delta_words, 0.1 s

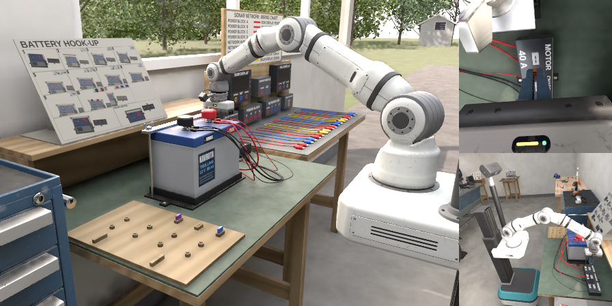R -40 362 1436, 0 100 0, -86 0 52, 4. Base. Camera 487, 0 30 96, 100 -1 0

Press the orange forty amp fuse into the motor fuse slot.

R down 36 near 1 ccw 1 close 4 B500500500
